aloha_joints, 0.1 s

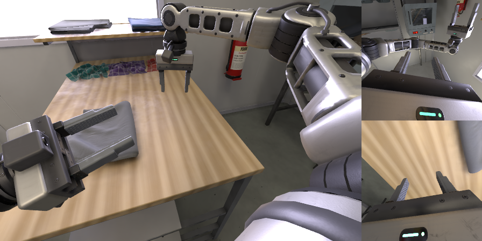R joints 109 47 -104 77 103 -91 -119, 522 -304 933, 1 3 -100, 54 84 3, 71. L joints 52 43 -62 131 -69 15 123, 314 -64 1029, 2 -99 10, 96 4 29, 56. Torso joints 308. Base. Head -34 40. Camera 110 -48 1191, 63 -43 -64, -56 -83 0
[0.914, 0.745, -1.084, 2.294, -1.199, 0.269, 2.150, 0.51, 1.894, 0.826, -1.822, 1.339, 1.804, -1.586, -2.077, 0.65, 0.308, 0.000, 0.000, 0.000, -0.600, 0.699]

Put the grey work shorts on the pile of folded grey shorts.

[0.916, 0.722, -1.053, 2.250, -1.159, 0.367, 2.089, 0.51, 1.894, 0.826, -1.822, 1.339, 1.804, -1.586, -2.077, 0.65, 0.308, 0.000, 0.000, -0.001, -0.599, 0.699]
